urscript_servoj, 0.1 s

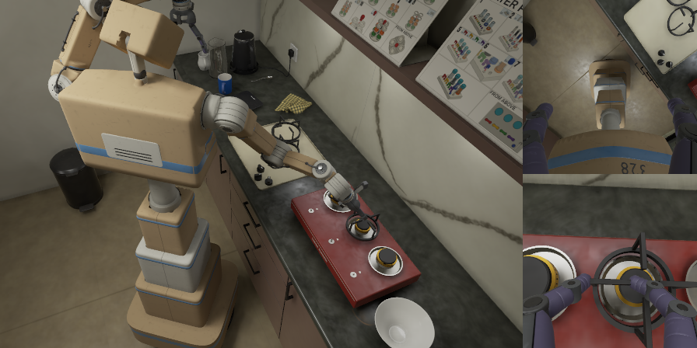R joints 28 21 105 91 25 -83 5, 104 -760 160, 35 -46 -82, -80 -60 0, 41, tips 0 -28 145, 0 29 146. L joints 158 -19 -142 64 0 87 -48, 347 -14 598, 0 0 -100, 0 -100 0, 126, tips 0 75 146, 0 -74 147. Torso joints 722. Base. Camera -925 -585 1333, 68 14 -72, 23 -97 3
servoj([0.4953, 0.3700, 1.8352, 1.5906, 0.4326, -1.4519, 0.0881]) # right
rq_move(173) # right
set_thumb([0.000, -0.028, 0.145]) # right
set_index([0.000, 0.029, 0.146]) # right
servoj([2.7548, -0.3252, -2.4769, 1.1148, 0.0072, 1.5259, -0.8348]) # left
rq_move(0) # left
set_thumb([0.000, 0.075, 0.146]) # left
set_index([0.000, -0.074, 0.147]) # left
set_torso([0.722])
set_base([0.000, 0.000, 0.0000])

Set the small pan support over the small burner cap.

servoj([0.5024, 0.3672, 1.8508, 1.5865, 0.4233, -1.4399, 0.0776]) # right
rq_move(203) # right
set_thumb([0.000, 0.006, 0.130]) # right
set_index([0.000, -0.019, 0.120]) # right
set_base([0.000, 0.000, 0.0003])
